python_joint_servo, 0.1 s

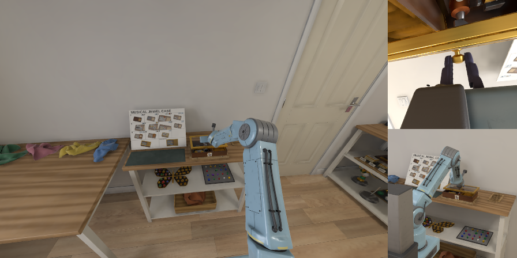R joints 15 46 22 92 43 -17 133, 780 -12 905, 82 1 -58, -1 100 -1, 21. Torso joints 444. Base. Camera 30 176 1454, 85 -8 -52, -10 -100 0
arm.servo_j([0.270, 0.803, 0.389, 1.601, 0.751, -0.293, 2.317])
arm.gripper.move(0.021)
torso.move(0.444)
base.move(0.000, 0.000, 0.000)

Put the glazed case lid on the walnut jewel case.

arm.servo_j([0.325, 0.786, 0.453, 1.685, 0.709, -0.360, 2.374])
arm.gripper.move(0.000)
torso.move(0.443)
